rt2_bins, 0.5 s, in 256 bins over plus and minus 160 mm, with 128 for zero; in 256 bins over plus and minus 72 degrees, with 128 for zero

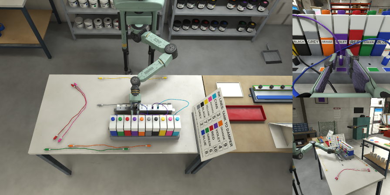R 945 -40 94, 98 -3 -22, -3 -100 1, 24. Base. Camera 1596 -20 1434, -51 4 -86, 3 100 3

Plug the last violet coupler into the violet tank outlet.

0 73 109 157 101 152 134 205 128 128 128
